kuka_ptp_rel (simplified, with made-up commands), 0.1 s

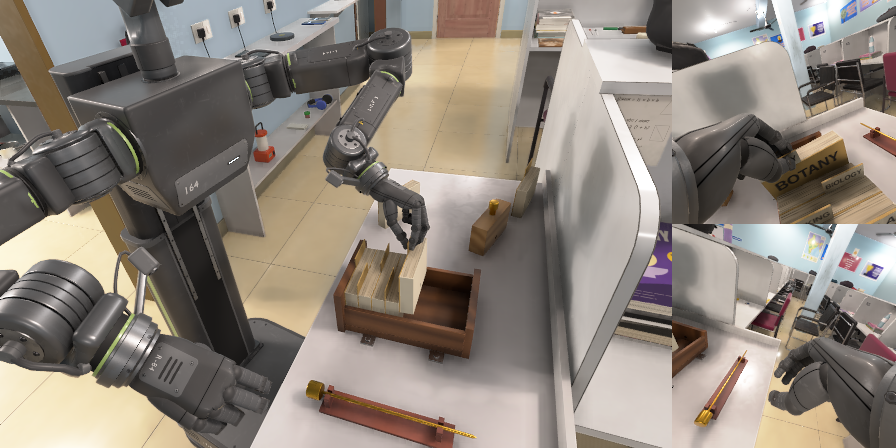R joints 104 87 -99 114 92 -46 34, 501 -329 211, 10 41 -91, 99 0 11, 16, tips 13 25 104, 20 54 105, 5 54 105, -8 34 56, -18 33 50. L joints 99 36 -110 125 26 -71 127, 527 38 146, 33 -36 -87, -94 -23 -26, 0, tips 13 -36 103, 20 -44 105, 6 -44 104, -9 -36 47, -18 -35 43. Torso joints 705. Base. Camera 736 -470 598, -46 66 -59, 85 52 -8

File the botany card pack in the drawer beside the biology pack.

R: GRIP(16.2)
L: PTP_REL {A1 -0.08, A2 -0.17, A3 -0.10, A4 -0.17, A5 0.09, A6 -0.11, A7 -0.16}
